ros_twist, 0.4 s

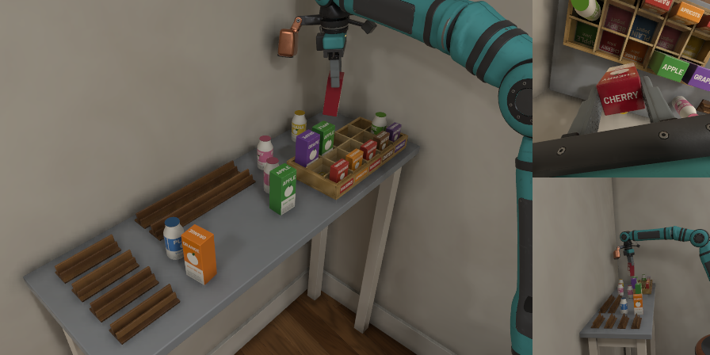R 784 2 205, -9 -8 -99, -75 66 1, 47. Camera -95 701 685, 71 -40 -58, -49 -87 0

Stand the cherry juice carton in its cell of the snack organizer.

twist: {linear: {x: -0.030, y: -0.063, z: -0.007}, angular: {x: -0.03, y: 0.05, z: -0.71}}
gripper: {position: 0.044}
